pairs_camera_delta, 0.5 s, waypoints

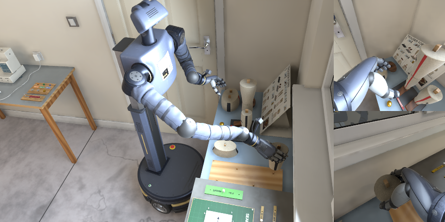R 571 201 1531, 72 21 66, 47 55 -69, 84, tips 14 0 125, 21 100 125, 4 99 126, -12 96 122, -27 94 107. L 336 -135 1823, 68 69 25, -45 66 -61, 77, tips 15 -1 125, 21 -92 126, 4 -93 126, -13 -93 122, -28 -94 108. Base. Camera 1477, -15 -72 -68

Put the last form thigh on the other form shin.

R: position x=-8 y=-33 z=-31 grip=-15 thumb thumb_x=+3 thumb_y=+28 thumb_z=+0 index index_x=-1 index_y=-22 index_z=+3 middle middle_x=+0 middle_y=-8 middle_z=+0 ring ring_x=+0 ring_y=+0 ring_z=+0 little little_x=+0 little_y=+2 little_z=+0 | L: position x=-7 y=-34 z=-31 rotation rx=+0.0 ry=+0.1 rz=+0.0 grip=+1 thumb thumb_x=+0 thumb_y=+0 thumb_z=+0 index index_x=+0 index_y=-1 index_z=+0 middle middle_x=+0 middle_y=+0 middle_z=+0 ring ring_x=+0 ring_y=+0 ring_z=+0 little little_x=+0 little_y=+0 little_z=+0 | base forward=+0 left=+0 turn_left=+0.0
